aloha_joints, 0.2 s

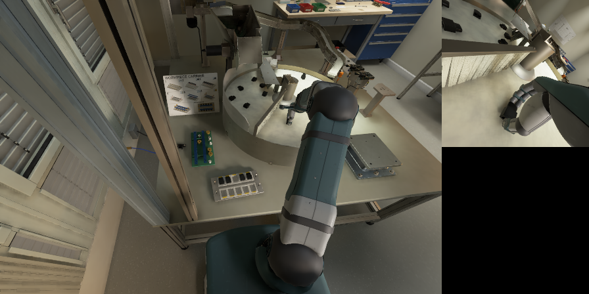R joints 24 49 79 18 -2, 694 -264 250, -5 0 -100, 93 -37 -5, 34, tips 15 23 124, 24 72 125, 7 73 125. Torso joints 723. Base. Camera 15 166 919, 62 -5 -79, -8 -100 0
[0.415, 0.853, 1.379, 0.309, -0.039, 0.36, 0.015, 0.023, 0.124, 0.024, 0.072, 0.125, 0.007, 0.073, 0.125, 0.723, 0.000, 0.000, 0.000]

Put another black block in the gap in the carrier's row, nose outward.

[0.415, 0.825, 1.376, 0.339, -0.039, 0.20, 0.015, 0.032, 0.123, 0.024, 0.065, 0.124, 0.007, 0.068, 0.124, 0.724, 0.000, 0.000, 0.000]
